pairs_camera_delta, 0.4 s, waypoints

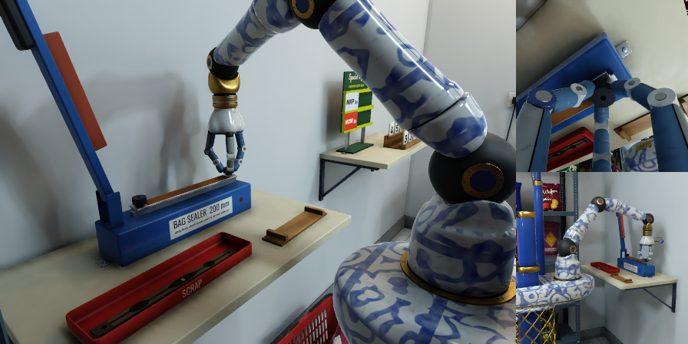R -75 -11 853, 2 96 28, 97 5 -25, 21, tips 0 -17 146, 16 10 146, -16 9 146. Base. Camera 1194, -1 -96 -29

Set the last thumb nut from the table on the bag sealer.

position x=+1 y=+0 z=+1 rotation rx=+0.3 ry=+2.3 rz=+0.4 grip=-13 thumb thumb_x=+0 thumb_y=-1 thumb_z=+0 index index_x=+1 index_y=+0 index_z=+0 middle middle_x=-1 middle_y=+0 middle_z=+0 | base forward=+0 left=+0 turn_left=+0.0
